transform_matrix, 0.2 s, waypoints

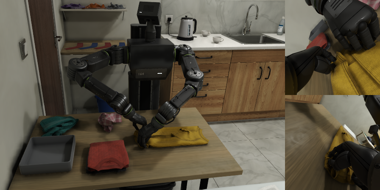R 468 -123 775, 0 2 -100, 6 100 2, 0, tips 15 36 102, 21 48 105, 4 49 105, -11 44 103, -23 45 92. L 576 -116 775, 0 -2 -100, -5 100 -2, 0, tips 12 -42 101, 22 -47 105, 3 -46 105, -11 -41 102, -24 -43 92. Base. Camera 1551 -306 1489, -89 16 -42, 16 99 2
right matrix: -0.998 0.056 -0.001 0.468 0.056 0.998 0.019 -0.123 0.002 0.019 -1.000 0.775; gripper: 0.000; thumb: 0.015 0.036 0.102; index: 0.021 0.048 0.105; middle: 0.004 0.049 0.105; ring: -0.011 0.044 0.103; little: -0.023 0.045 0.092
left matrix: -0.999 -0.051 0.003 0.576 -0.051 0.998 -0.021 -0.116 -0.002 -0.021 -1.000 0.775; gripper: 0.000; thumb: 0.012 -0.042 0.101; index: 0.022 -0.047 0.105; middle: 0.003 -0.046 0.105; ring: -0.011 -0.041 0.102; little: -0.024 -0.043 0.092
base: 0.000 0.000 0.000

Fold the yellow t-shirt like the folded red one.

right matrix: -0.998 0.056 -0.002 0.469 0.056 0.998 0.019 -0.115 0.003 0.019 -1.000 0.796; thumb: 0.017 0.059 0.089; index: 0.017 0.033 0.098; middle: 0.004 0.039 0.101; ring: -0.010 0.044 0.102
left matrix: -0.999 -0.051 0.003 0.578 -0.051 0.999 -0.020 -0.110 -0.002 -0.020 -1.000 0.796; thumb: 0.016 -0.061 0.089; index: 0.016 -0.031 0.098; middle: 0.004 -0.038 0.101; ring: -0.011 -0.042 0.102
